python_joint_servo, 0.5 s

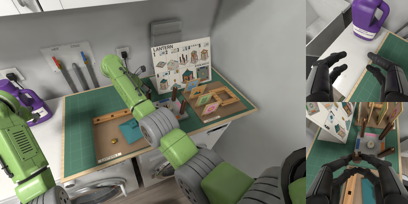R joints -26 42 36 26 95 132 -53, 665 -70 168, 21 -53 -82, -93 -37 0, 13, tips 18 -15 146, 18 14 146, -18 5 142, -18 -5 142. L joints 25 -18 81 64 131 115 -112, 531 459 200, 41 40 -82, 70 -71 0, 50, tips 18 33 146, 18 -33 146, -18 -33 147, -18 33 146. Torso joints 736. Base. Camera 111 -12 712, 65 -12 -75, -17 -98 0
right.servo_j([-0.458, 0.741, 0.632, 0.456, 1.663, 2.306, -0.933])
right.gripper.move(0.013)
right.move_thumb(0.018, -0.015, 0.146)
right.move_index(0.018, 0.014, 0.146)
right.move_middle(-0.018, 0.005, 0.142)
right.move_ring(-0.018, -0.005, 0.142)
left.servo_j([0.433, -0.308, 1.421, 1.111, 2.281, 2.011, -1.960])
left.gripper.move(0.050)
left.move_thumb(0.018, 0.033, 0.146)
left.move_index(0.018, -0.033, 0.146)
left.move_middle(-0.018, -0.033, 0.147)
left.move_ring(-0.018, 0.033, 0.146)
torso.move(0.736)
base.move(0.000, 0.000, 0.000)

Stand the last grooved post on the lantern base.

right.servo_j([-0.370, 0.857, 0.457, 0.424, 1.695, 2.272, -0.778])
right.gripper.move(0.000)
right.move_thumb(0.018, 0.008, 0.135)
right.move_index(0.018, -0.018, 0.129)
right.move_middle(-0.018, -0.016, 0.130)
right.move_ring(-0.018, 0.016, 0.130)
left.servo_j([0.435, -0.309, 1.421, 1.112, 2.282, 2.011, -1.962])
left.gripper.move(0.049)
left.move_thumb(0.019, 0.032, 0.146)
